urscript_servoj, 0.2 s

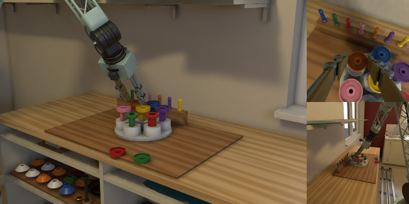R joints 57 23 121 60 38 -119, 550 -472 1014, 56 12 -82, 21 -98 0, 57. Torso joints 42. Base. Camera -573 -1493 1423, 75 61 -27, 63 -78 0
servoj([0.9972, 0.4091, 2.1119, 1.0403, 0.6675, -2.0696])
rq_move(172)
set_torso([0.042])
set_base([0.000, 0.000, 0.0000])

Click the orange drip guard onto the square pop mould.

servoj([0.9973, 0.4035, 2.1063, 1.0257, 0.6730, -2.0517])
rq_move(186)
set_base([0.000, 0.000, 0.0002])
